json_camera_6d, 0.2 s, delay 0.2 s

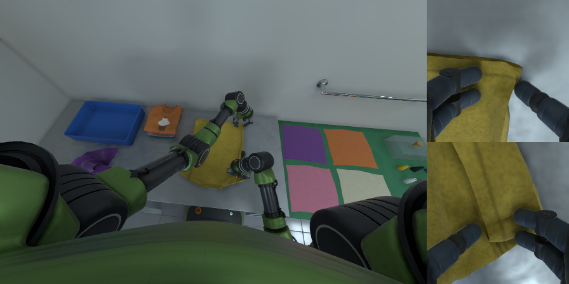R 130 171 768, 8 47 88, 98 13 -16, 30, tips 0 -24 145, 12 23 146, -12 23 146. L 176 -109 924, 1 42 91, 99 9 -5, 31, tips 0 25 145, 12 -23 147, -12 -23 146. Base. Head 5 62. Camera 784, 0 -47 -88
{"right": {"position": [0.130, 0.171, 0.768], "rotation": [0.192, -0.871, 0.452, 0.978, 0.130, -0.165], "gripper": 0.030, "thumb": [0.000, -0.024, 0.145], "index": [0.012, 0.023, 0.146], "middle": [-0.012, 0.023, 0.146]}, "left": {"position": [0.176, -0.109, 0.924], "rotation": [0.106, -0.904, 0.414, 0.994, 0.094, -0.049], "gripper": 0.031, "thumb": [0.000, 0.025, 0.145], "index": [0.012, -0.023, 0.147], "middle": [-0.012, -0.023, 0.146]}, "base": [0.000, 0.000, 0.000], "head": [0.089, 1.083]}

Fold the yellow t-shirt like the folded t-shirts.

{"right": {"position": [0.131, 0.173, 0.771], "rotation": [0.192, -0.871, 0.451, 0.978, 0.131, -0.163], "gripper": 0.030, "thumb": [0.000, -0.024, 0.145], "index": [0.012, 0.024, 0.146], "middle": [-0.012, 0.024, 0.146]}, "left": {"position": [0.177, -0.108, 0.926], "rotation": [0.106, -0.904, 0.413, 0.994, 0.094, -0.050], "gripper": 0.030, "thumb": [0.000, 0.025, 0.146], "index": [0.012, -0.023, 0.147], "middle": [-0.012, -0.022, 0.147]}, "base": [0.000, 0.000, 0.000], "head": [0.089, 1.083]}
